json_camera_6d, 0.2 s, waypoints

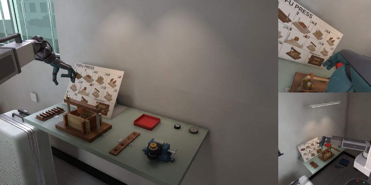R -395 -60 1089, -2 93 36, 83 -19 53, 69, tips 15 6 122, 24 89 123, 6 89 123, -8 31 78, -18 32 70. Base. Camera 597, 2 -93 -36
{"arm": {"position": [-0.395, -0.060, 1.089], "rotation": [-0.560, -0.303, 0.771, 0.828, -0.186, 0.528], "gripper": 0.069, "thumb": [0.015, 0.006, 0.122], "index": [0.024, 0.089, 0.123], "middle": [0.006, 0.089, 0.123], "ring": [-0.008, 0.031, 0.078], "little": [-0.018, 0.032, 0.070]}, "base": [0.000, 0.000, 0.000]}

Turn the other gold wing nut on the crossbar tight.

{"arm": {"position": [-0.396, -0.080, 1.066], "rotation": [-0.876, -0.190, 0.444, 0.482, -0.308, 0.820], "gripper": 0.070, "thumb": [0.015, 0.006, 0.122], "index": [0.024, 0.089, 0.123], "middle": [0.006, 0.089, 0.123], "ring": [-0.008, 0.031, 0.077], "little": [-0.018, 0.032, 0.070]}, "base": [-0.001, 0.000, 0.000]}
